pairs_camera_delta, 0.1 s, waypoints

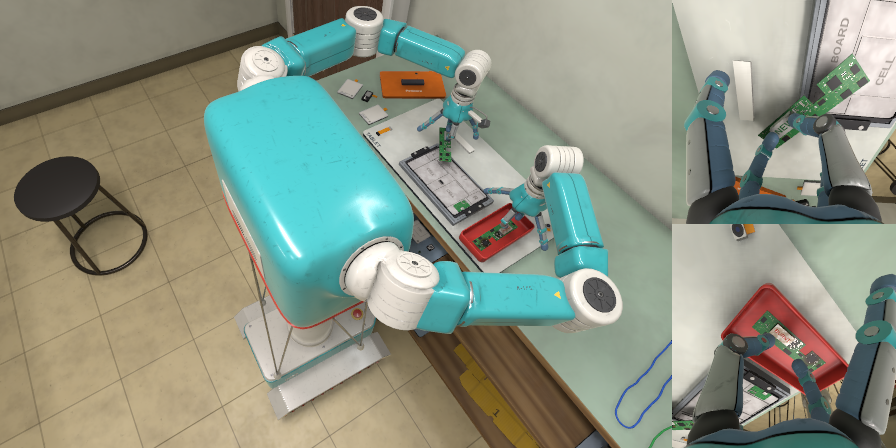R 437 -9 985, -6 54 84, -84 43 -33, 31, tips 0 -22 123, 96 0 108, 0 22 123, -96 0 108. L 322 -259 1134, -3 51 86, -15 85 -51, 20, tips 0 15 123, 76 0 121, 0 -18 124, -83 0 119. Base. Camera 889, 3 -52 -85

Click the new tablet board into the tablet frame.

R: position x=+0 y=+0 z=+1 grip=+1 thumb thumb_x=+0 thumb_y=+0 thumb_z=-1 index index_x=-1 index_y=+0 index_z=+1 middle middle_x=+0 middle_y=+0 middle_z=+0 ring ring_x=+0 ring_y=+0 ring_z=+0 | L: position x=+2 y=+26 z=-16 rotation rx=+0.4 ry=-6.9 rz=-11.2 grip=-14 thumb thumb_x=+0 thumb_y=-16 thumb_z=-9 index index_x=+1 index_y=+0 index_z=+0 middle middle_x=+0 middle_y=+26 middle_z=-15 ring ring_x=-2 ring_y=+0 ring_z=-1 | base forward=+1 left=+0 turn_left=+0.0
